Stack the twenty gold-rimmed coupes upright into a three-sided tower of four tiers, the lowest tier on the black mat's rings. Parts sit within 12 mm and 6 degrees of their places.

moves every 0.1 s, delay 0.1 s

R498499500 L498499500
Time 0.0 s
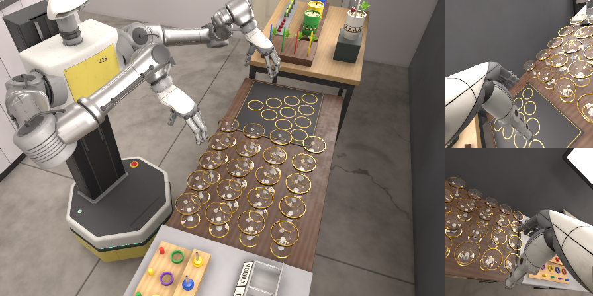C546 R472679445500600500582500443104t509490633i525612635m507613635r489613631e397639392 L533687536500600500418500557104t509510633i525388635m506387635r489387631e491693615

hold
Lr499511501
Lr499545493
Li501500500r500564468
Lr501555443
Lr502526449
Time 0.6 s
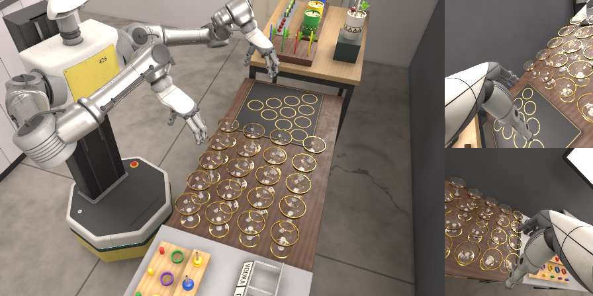C546 R472679445500600500582500443104t509490633i525612635m507613635r489613631e397639392 L533687536500600500418500557104t509510633i525388635m506387635r487431623e491693615

hold
hold
Lr500500497
L499498499
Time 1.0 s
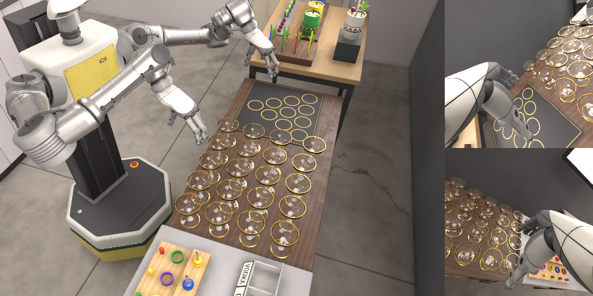C546 R472679445500600500582500443104t509490633i525612635m507613635r489613631e397639392 L533687536500600500418500557104t509510633i526388635m506387635r489457573e491693615

L499499495500501499500
L498499489500502499500e504495495
L497500481500503499500e505491496
L497500475500504498500e507488493
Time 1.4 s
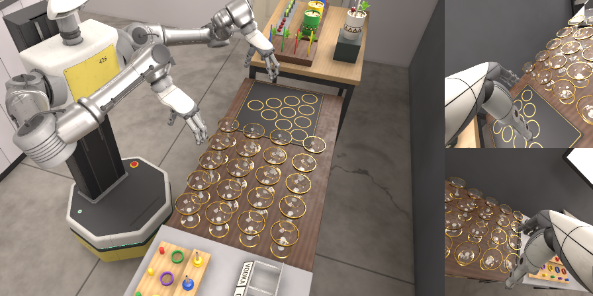C546 R472679445500600500582500443104t509490633i525612635m507613635r489613631e397639392 L534687533500600500419500559104t509510633i526388635m506387635r489457571e492693614

L496501469500506497500e509486489
L494502464500507497500e510483488
L493505461499507498500e509481490
L492507461499508498500e509478488
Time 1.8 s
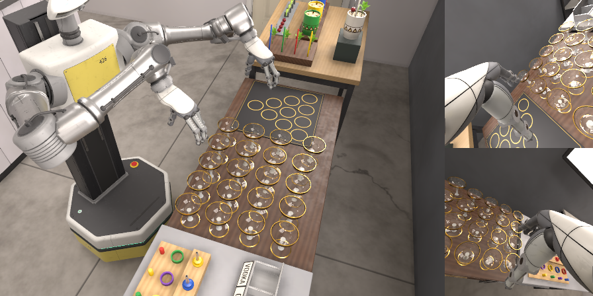C546 R472679445500600500582500443104t509490633i525612635m507613635r489613631e397639392 L532688520504600501424502565104t509510633i526388635m506387635r489457571e495686611

L491509462499508498500e508476490
L490512463500508498500e507473491
L490515467500508498500e506471491
L491516472500507499500e505471493
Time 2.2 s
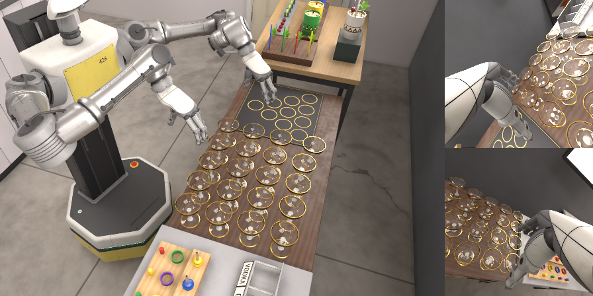C546 R472679445500600500582500443104t509490633i525612635m507613635r489613631e397639393 L530693504507600501432504574104t509510633i526388635m506387635r489457571e499675606

Re501503500 L493519478500506500500e503471494
L495519484499505500500e500470497
L496520490499504500500e499472497
L498519496500503501500e498473498
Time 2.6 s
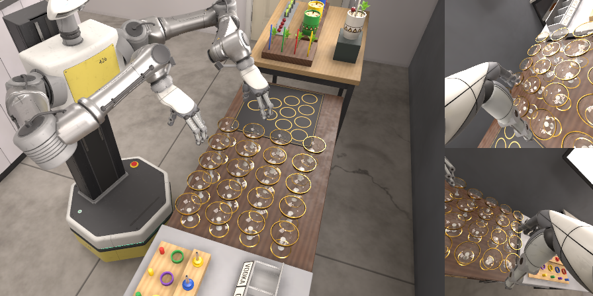C546 R472679445500600500582500443104t509490633i525612635m507613635r489613631e397639393 L528702495507600502439503579104t509510633i526388635m506387635r489457571e500662604

L499519501500502502500e497474499
L500518505499501502500e495476502
L501515508499501502500e495479502
L502514510499500503500e495482503
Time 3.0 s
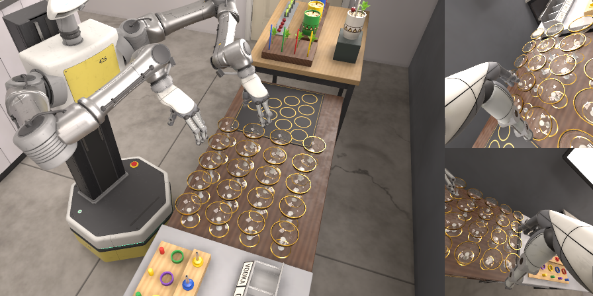C546 R472679445500600500582500443104t509490633i525612635m507613635r489613631e397639392 L528710496505600501441502580104t509510633i526388635m506387635r489457571e498651604

L502512511e495484502
L502509511500499502500e496488502
L501507510500499502500e496489503
L500505508499499502500e497491501
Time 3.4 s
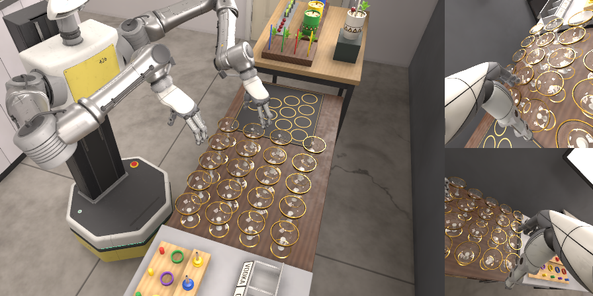C546 R472679445500600500582500443104t509490633i525612635m507613635r489613631e397639393 L529715501501600501440500580104t509510633i526388635m506387635r489457571e496644606

L500503506e498494501
L499501503
hold
hold
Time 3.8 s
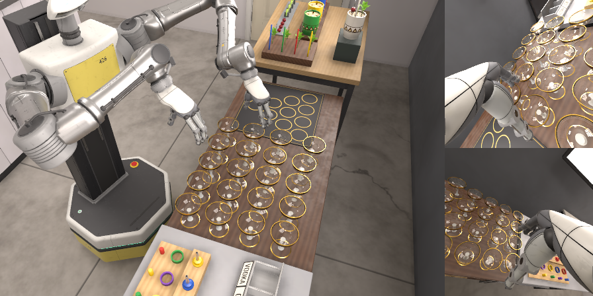C546 R472679445500600500582500443104t509490633i525612635m507613635r489613631e397639392 L529716503500600500440500580104t509510633i526388635m506387635r489457571e495641607

hold
L499499500
hold
L498498500
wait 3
L498505500t500498501i500503501m500502500
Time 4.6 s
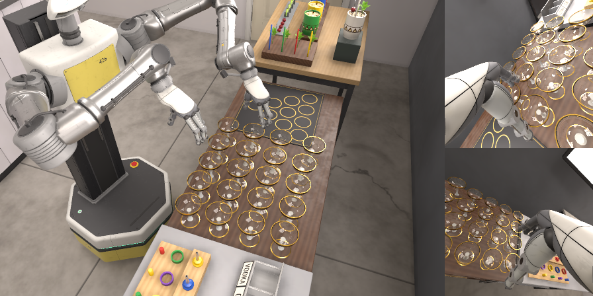C546 R472679445500600500582500443104t509490633i525612635m507613635r489613631e397639392 L529716503500600500440500580104t509510633i526388635m506387635r489457571e495641607

L498512500t500494502
L498521500t500498500i500502500m500501500
L499526500t500499500m500501500
L499527500t500495501i500503500m500505500r500499498
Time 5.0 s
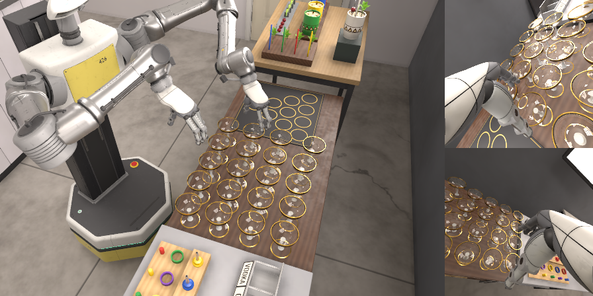C546 R472679445500600500582500443104t509490633i525612635m507613635r489613631e397639392 L529723503500600500440500580100t509506634i526391636m506389635r489457571e496644607

L498524500t500499500i500501500m500502500r500499500
L498520499t501496500i500504500m500504500r500500501
L499516499t501495499i500507500m500506500
L499511500t501491500i500510500m500509500
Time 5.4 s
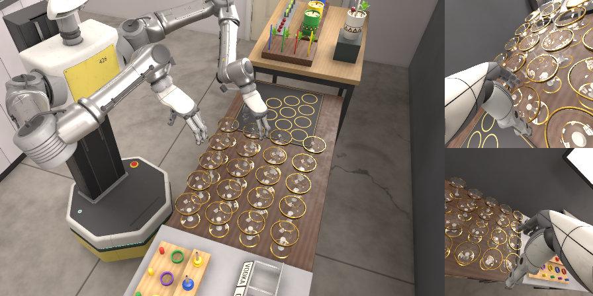C546 R472679445500600500582500443104t509490633i525612635m507613635r489613631e397639392 L529733503500600500440500580093t510503634i526394636m506393635r489456571e498650605

L498506500t502490500i500510500m500511500
L498501500t500499500i500501500m500501500
Lt500495500i500501500m500501500r500500498
Lt500489501i499503501m500503500r500500497
Lt500486501i499505501m500505500r500500497
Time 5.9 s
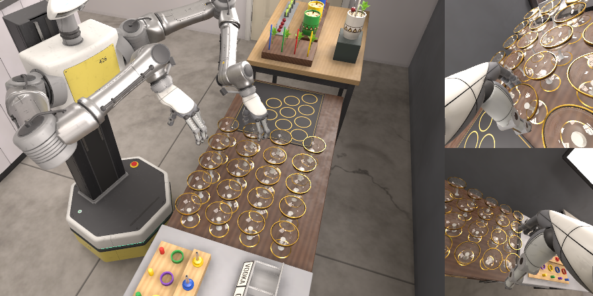C546 R472679445500600500582500443104t509490633i525612635m507613635r489613631e397639392 L529735503500600500440500580082t511498634i526401636m506400635r489457571e498652605

L499498500t500486500i499507500m500508499r500500497
L500493500501501500500t500487500m500508500r500500497
L500484500t500488500r500500497
L501472502500500500500t500487500r500500497e496483500
